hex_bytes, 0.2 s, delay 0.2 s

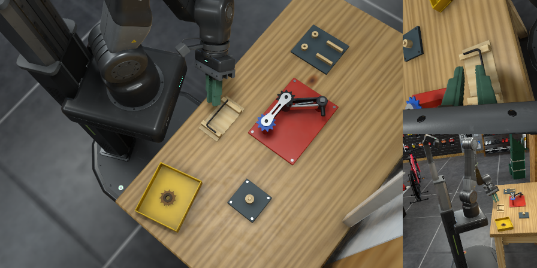R -64 1025 470, -8 75 -65, -58 50 64, 14. Camera 1109, -9 94 34, 100 9 0

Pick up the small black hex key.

7AE85486881C80F7D9DEA
